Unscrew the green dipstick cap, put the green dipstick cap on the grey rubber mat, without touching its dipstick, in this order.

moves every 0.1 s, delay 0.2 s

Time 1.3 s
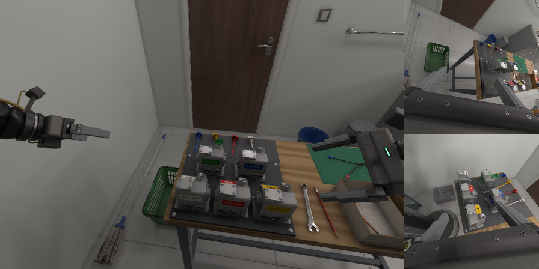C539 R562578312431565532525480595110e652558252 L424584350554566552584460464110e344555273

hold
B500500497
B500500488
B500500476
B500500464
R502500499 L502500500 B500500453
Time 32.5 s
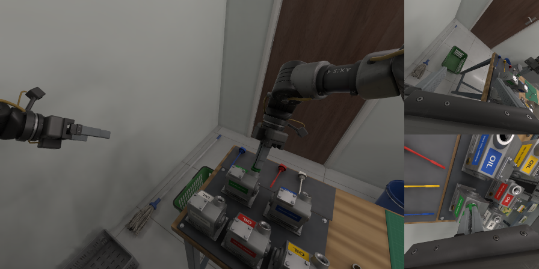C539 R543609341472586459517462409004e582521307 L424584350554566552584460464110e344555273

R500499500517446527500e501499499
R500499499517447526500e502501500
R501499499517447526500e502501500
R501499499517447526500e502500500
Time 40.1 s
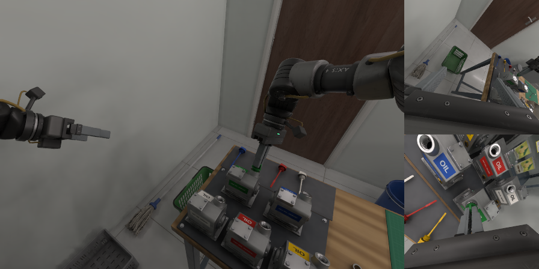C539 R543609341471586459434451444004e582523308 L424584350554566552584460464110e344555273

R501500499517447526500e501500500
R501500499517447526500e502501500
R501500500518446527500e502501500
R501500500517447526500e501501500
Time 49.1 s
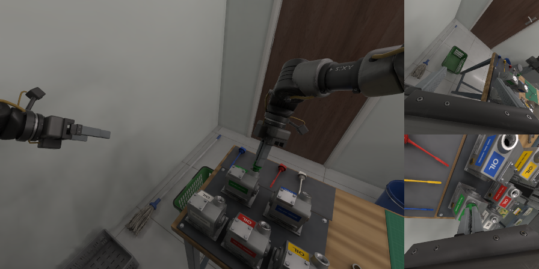C539 R543608341471586459524465410004e582520307 L424584350554566552584460464110e344555273

R500499500513462519500
R501500500507479510500
hold
hold
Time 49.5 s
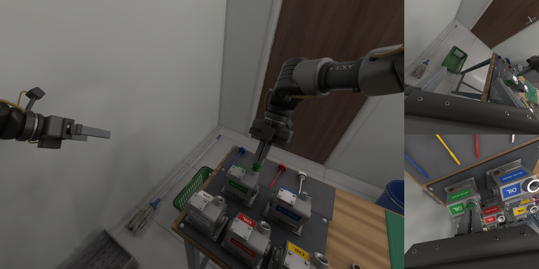C539 R543607342471586459579497438004e582519307 L424584350554566552584460464110e344555273

hold
R499501499
R499502499500500500518
R499502499
hold
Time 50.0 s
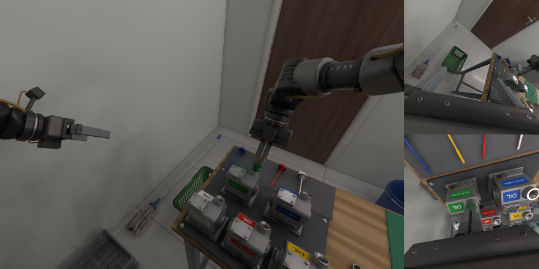C539 R543607342471586459582501443004e581519307 L424584350554566552584460464110e344555273

hold
Re501503501
R501500500503500498500
R501499500507500496500
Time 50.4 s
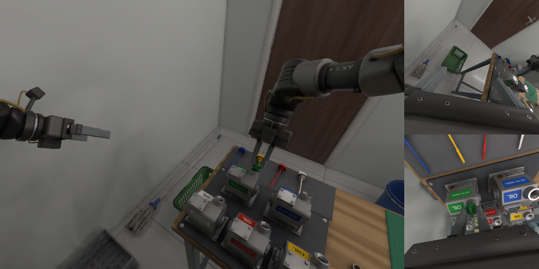C539 R543608341471586459582501443022e581519307 L424584350554566552584460464110e344555273

R501498501511500492500e507490494
R501498501514500490500
R501498502516500489500
R502497502517500489500
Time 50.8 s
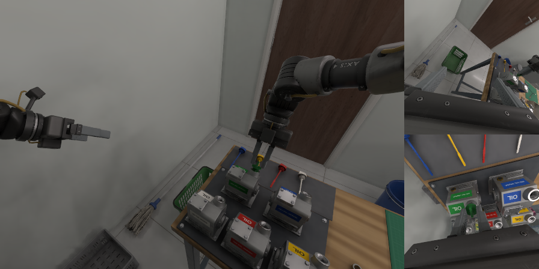C539 R543608341476591466582501443022e583517306 L424584350554566552584460464110e344555273

R502497502517500489500
R502498502516500489500
R501498502516500490500
R501499501516500490500
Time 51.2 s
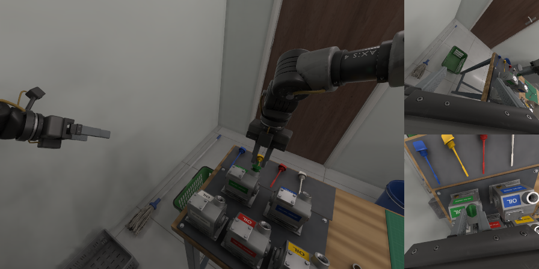C539 R544607342490599487582500443022e585511302 L424584350554566552584460464110e344555273

R501499501516500489500
R501499501516500489500
R500499501517500489500
R500500501517500489500
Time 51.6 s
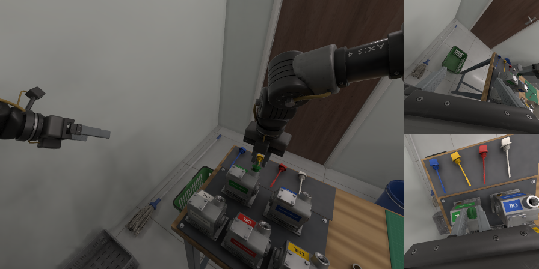C539 R545607343505600508582501443022e581506300 L424584350554566552584460464110e344555273

R501501501516500489500
R501500501516500489500
R501500501516500489500
R501501500516500489500e466507505
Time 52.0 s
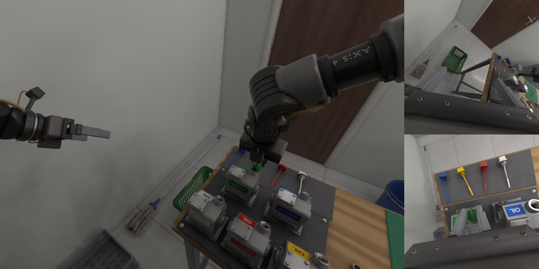C539 R545606343520593530582501443022e573503300 L424584350554566552584460464110e344555273

R501501500516500489500
R500501500515500490500
R500500501512500492500
R500500500508500495500
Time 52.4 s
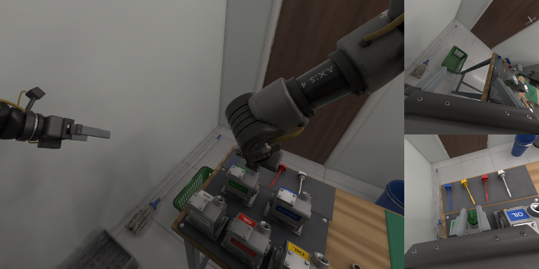C539 R545607344533581549582501443022e560504301 L424584350554566552584460464110e344555273

R500500500504500497500
hold
hold
R501500500
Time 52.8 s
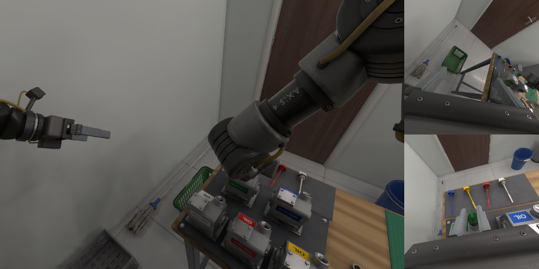C539 R545607344539571558583501444022e550507302 L424584350554566552584460464110e345555273

hold
R500500500500500500478
hold
hold
hold
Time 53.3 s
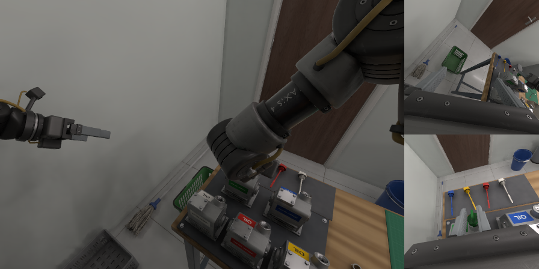C539 R545607344540571558583500444022e549507302 L424584350554566552584460464110e344555273

hold
hold
R502497501
R504491504
R507480509
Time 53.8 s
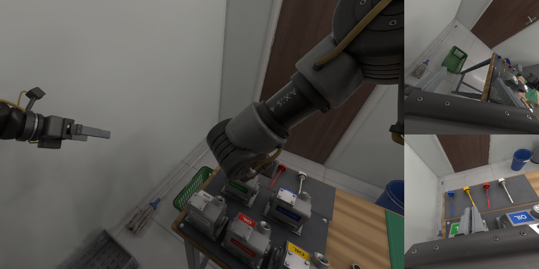C539 R545607344540571558583500444004e549507302 L424584350554566552584460464110e344555273

R511467515
R514458520
R516453522
R522457522498500501500
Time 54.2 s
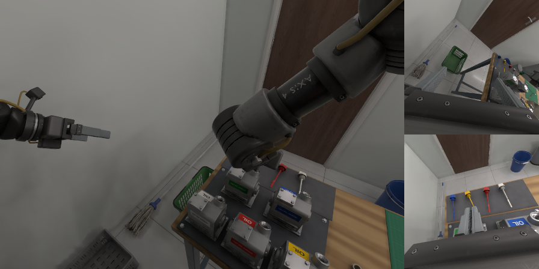C539 R547600347540571558583500443004e555502299 L424584350554566552584460464110e344555273

R531467519495500503500
R542482514492500506500
R550496510489500508500e567506493
R554507506487500510500e569515494
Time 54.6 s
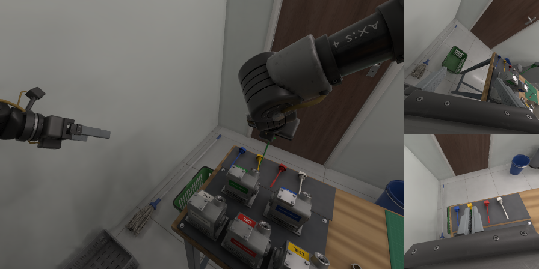C539 R556584356539573556582500443004e569493293 L424584350554566552584460464110e345555273

R554514504485500510500e563520494
R551517502485500510500e556527496
R548520500484500511500e548529498
R546525498484500511500e538529499
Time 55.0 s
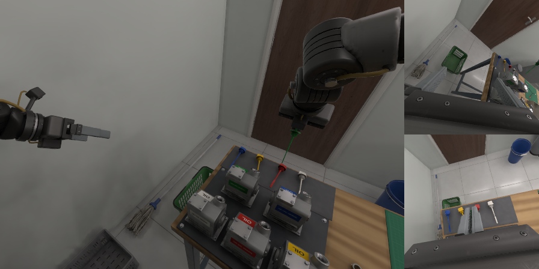C539 R576585358529586542582501443004e594497290 L424584350554566552584460464110e344555273

R544528497484500511500e530532503
R540531496484500510500e522534506
R537534494484500510500
R533538492484500510500
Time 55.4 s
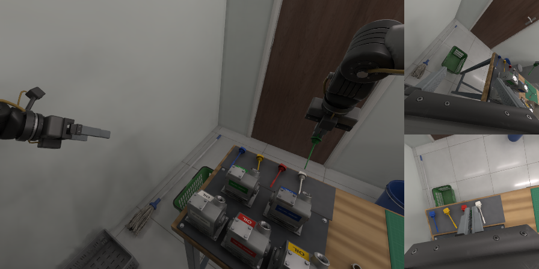C539 R594594358515596522582501443004e610509289 L424584350554566552584460464110e344555273

R529542489484500510500
R524546486485500510500
R517549485488500508500
R510549484492500505500e506538508
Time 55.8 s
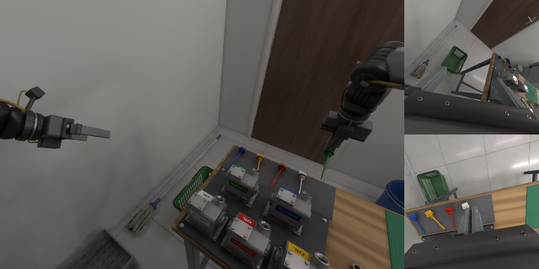C539 R608608354500600500582500443004e614522294 L424584350554566552584460464110e344555273

R502544484496500502500
R498535487
R497524491
R497513496
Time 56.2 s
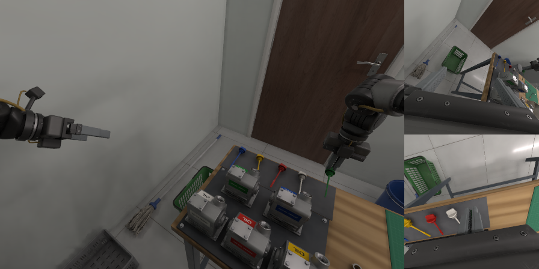C539 R612627348492599488582500443004e616536297 L424584350554566552584460464110e344555273

R499505498
hold
R500500500
R500500500500500501500
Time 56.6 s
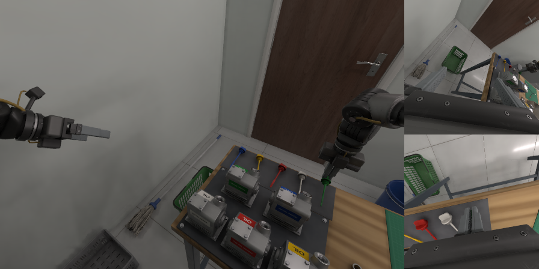C539 R611634346492599488582500443004e618540296 L424584350554566552584460464110e344555273

R500500500
hold
R500500500
R500502500
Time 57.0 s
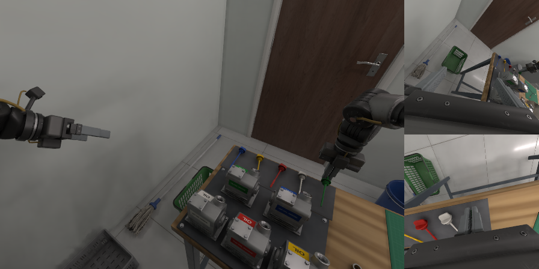C539 R611634346491599488582501443004e618540296 L424584350554566552584460464110e344555273

R500505499
R500509499500500499500
R500511499
R500510500
R500506500
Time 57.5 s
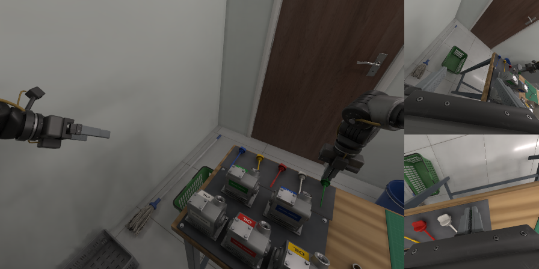C539 R611636346491599488582500443004e618541297 L424584350554566552584460464110e344555273

R500503500
hold
hold
R500501500500500500524
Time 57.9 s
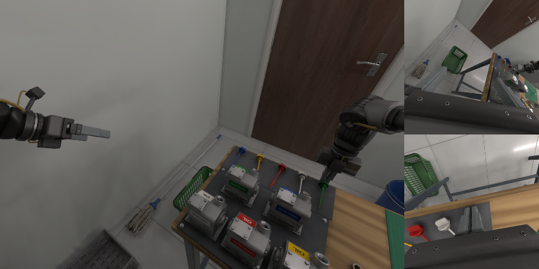C539 R611639346492599488582500443004e618543297 L424584350554566552584460464110e344555273

hold
hold
hold
hold
hold
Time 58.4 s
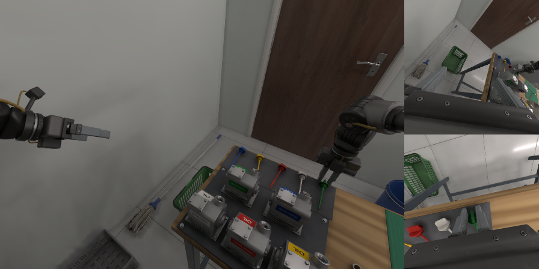C539 R611639346492599488582500443026e618543297 L424584350554566552584460464110e344555273

R500496499
R500490499
R500479499501500499500
R499467498502500498500
R499461499506500496529
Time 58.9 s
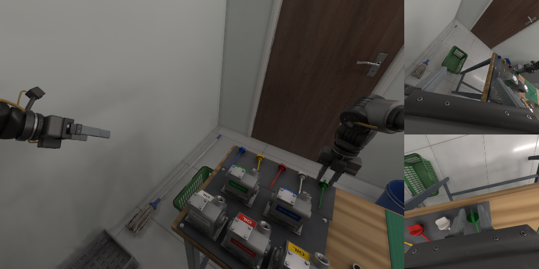C539 R611637346492599488582500443028e618542297 L424584350554566552584460464110e344555273

R499466498510500494500
R500473499513500491540
R500478500514500490540
R499479500514500491527
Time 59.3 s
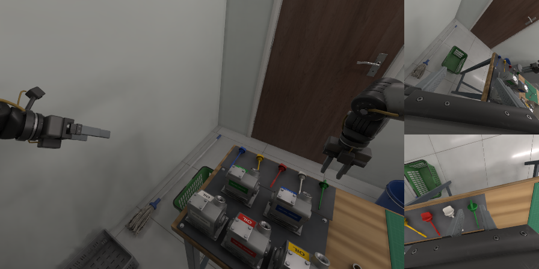C539 R611624345497600496582500443043e623533291 L424584350554566552584460464110e344555273

R498479499513500492500
R498481497510500494500
R498484497506500496500
R499490497503500498500
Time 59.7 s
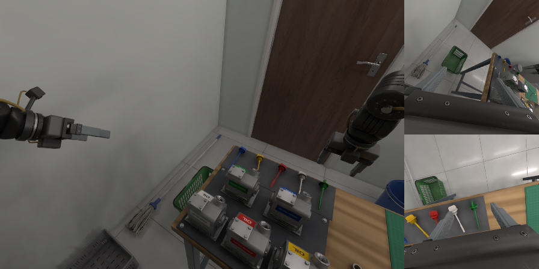C539 R610616345510598514582500443085e628526283 L424584350554566552584460464110e344555273

hold
hold
R500500500
hold
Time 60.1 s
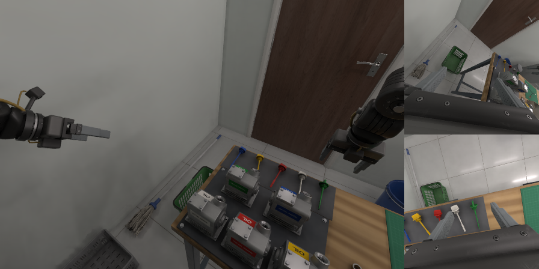C539 R610611344514597520582500443085e630524281 L424584350554566552584460464110e344555273

hold
hold
hold
hold
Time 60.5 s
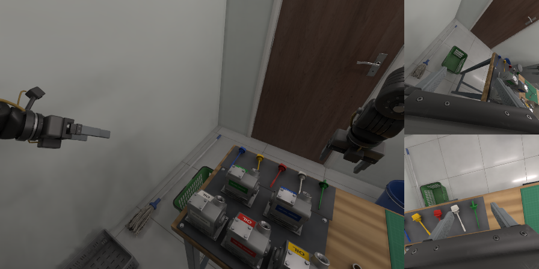C539 R610611344514597520582500443085e630524281 L424584350554566552584460464110e344555273

hold
hold
hold
hold
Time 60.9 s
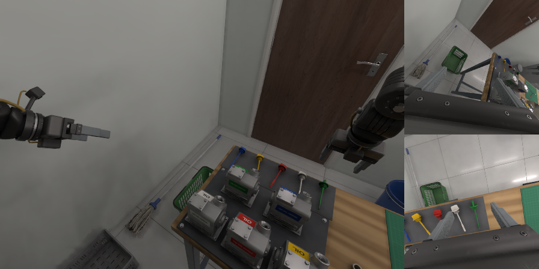C539 R610611344514597520582500443085e630524281 L424584350554566552584460464110e344555273

done
